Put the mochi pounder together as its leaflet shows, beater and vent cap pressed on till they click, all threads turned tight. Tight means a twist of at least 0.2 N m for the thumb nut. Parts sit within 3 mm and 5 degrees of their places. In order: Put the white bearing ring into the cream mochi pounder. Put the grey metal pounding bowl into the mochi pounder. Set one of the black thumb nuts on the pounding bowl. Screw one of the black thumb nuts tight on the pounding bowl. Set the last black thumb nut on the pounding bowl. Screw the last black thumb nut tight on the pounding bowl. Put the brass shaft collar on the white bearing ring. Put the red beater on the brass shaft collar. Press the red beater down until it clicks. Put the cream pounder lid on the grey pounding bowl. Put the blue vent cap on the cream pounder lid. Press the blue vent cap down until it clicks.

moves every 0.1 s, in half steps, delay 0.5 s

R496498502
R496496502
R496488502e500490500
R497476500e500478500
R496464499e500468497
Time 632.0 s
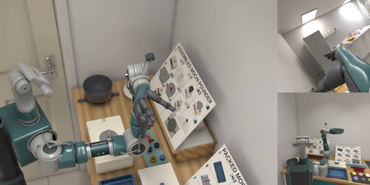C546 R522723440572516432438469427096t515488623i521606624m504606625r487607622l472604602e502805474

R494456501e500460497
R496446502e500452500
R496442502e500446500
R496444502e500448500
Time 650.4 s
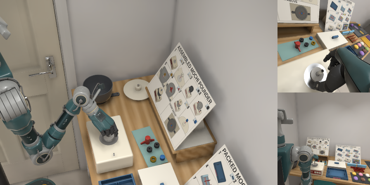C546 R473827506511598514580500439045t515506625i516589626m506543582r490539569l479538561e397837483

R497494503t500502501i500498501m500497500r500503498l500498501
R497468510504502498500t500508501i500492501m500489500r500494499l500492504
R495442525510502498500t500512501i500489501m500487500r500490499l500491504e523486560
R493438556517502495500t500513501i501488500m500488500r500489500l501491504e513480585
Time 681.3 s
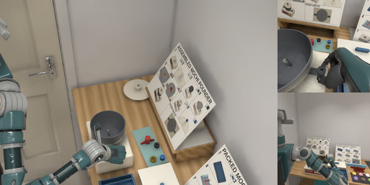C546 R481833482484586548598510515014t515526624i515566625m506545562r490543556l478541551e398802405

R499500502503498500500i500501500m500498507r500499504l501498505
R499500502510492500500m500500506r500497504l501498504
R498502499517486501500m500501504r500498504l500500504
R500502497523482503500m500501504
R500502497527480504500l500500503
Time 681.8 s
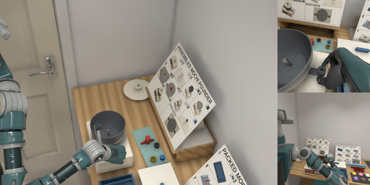C546 R481833482484587548598510515018t515524624i515569625m506545563r490543556l478541551e398802405

R501500498527478504500r500500502
R501500498526478506500r500501501
R500500500525480507500r500501501
R500500500522484508500r500501501
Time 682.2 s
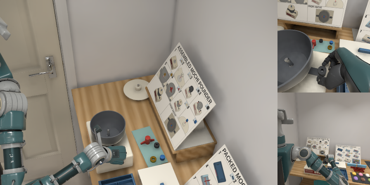C546 R481833482481583552597509521018t515523624i515570625m507543571r490539562l479539557e398802405

R499500502513490503500
R499498502504496501500
hold
R497498500
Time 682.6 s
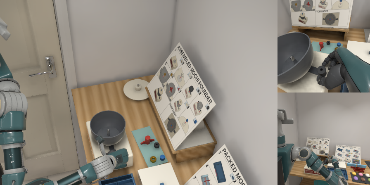C546 R481833481470572563593507537018t515523624i515570625m507544574r490539565l479539560e398804406

R497500495
R492500472
R492498452
R517500473
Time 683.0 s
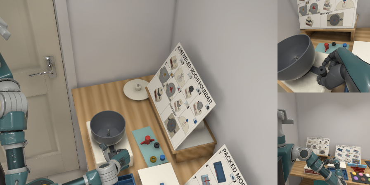C546 R481833481463564567589505544018t515523624i515570625m507544574r490540566l479539560e400806409

R541500513
R524500559e541500510
R484500580e509502505
R444498550
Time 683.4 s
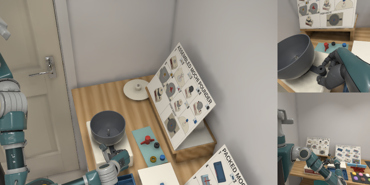C546 R481833479463564567589506544019t515523624i515571625m507544574r490540566l479539560e399806408

R435500507t506509500
R469498449
R514500423t501501500m500500501
R552502449
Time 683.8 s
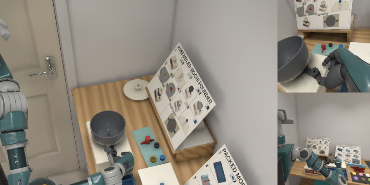C546 R486834480462564567589506544019t514523624i515570625m507544574r490540566l479539560e404806409

R559502494i500488499
R524500553i500496500
R480498582i500499500
R444498553
